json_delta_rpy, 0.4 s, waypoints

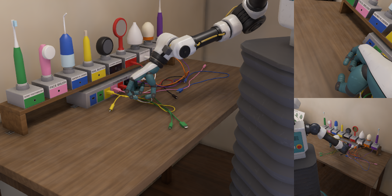R 361 -381 48, 5 31 -95, 98 -18 0, 12, tips 17 28 106, 18 66 107, 6 43 74, -10 40 66, -21 39 60. Base. Camera 635 757 533, -23 -90 -38, -97 25 -1

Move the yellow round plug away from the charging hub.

{"arm": {"position": {"x": 87.5, "y": -89.9, "z": -0.6}, "rotation": {"roll": -8.0, "pitch": 1.0, "yaw": -13.6}, "thumb": {"thumb_x": 0.0, "thumb_y": -0.3, "thumb_z": 0.1}, "index": {"index_x": 0.0, "index_y": 0.1, "index_z": 0.1}, "middle": {"middle_x": 0.0, "middle_y": 0.0, "middle_z": 0.1}, "ring": {"ring_x": -0.1, "ring_y": 0.0, "ring_z": 0.1}, "little": {"little_x": 0.2, "little_y": 0.0, "little_z": 0.1}}, "base": {"forward": -0.1, "left": -0.1, "turn_left": 0.0}}
